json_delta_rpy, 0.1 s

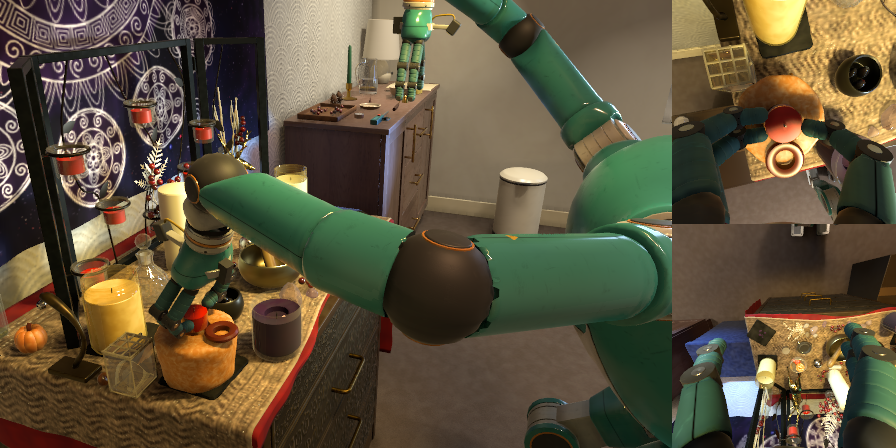R 487 -227 354, 0 0 -100, 0 100 0, 126, tips 0 -75 146, 12 74 147, -12 74 147. L 679 312 98, 33 -15 -93, -23 -97 8, 32, tips 0 26 130, 12 -23 130, -12 -23 131. Camera 284 867 517, 29 -88 -39, -95 -32 1

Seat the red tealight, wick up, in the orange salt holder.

{"left": {"position": {"x": -0.4, "y": 0.3, "z": -3.0}, "grip": 0.13}}
